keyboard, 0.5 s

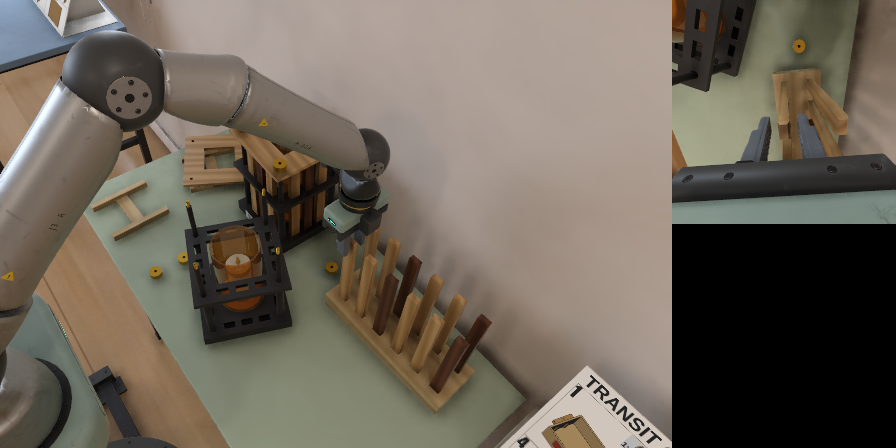R 77 753 558, 0 100 0, 75 0 66, 30. Base. Camera 985, 5 78 62, 100 -6 0

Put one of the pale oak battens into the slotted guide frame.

> f14 w1
